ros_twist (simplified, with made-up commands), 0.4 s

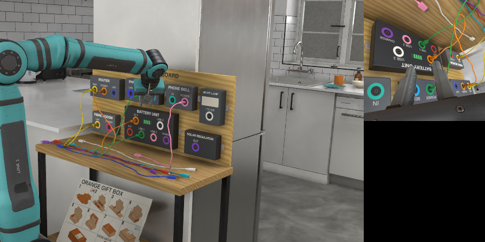R 624 137 243, 35 59 -73, -87 50 -1, 26. Camera -525 -1259 545, 68 70 -20, 72 -69 4

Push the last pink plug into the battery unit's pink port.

twist: {linear: {x: -0.052, y: 0.050, z: -0.148}, angular: {x: 0.00, y: 0.00, z: 0.71}}
gripper: {position: 0.026}
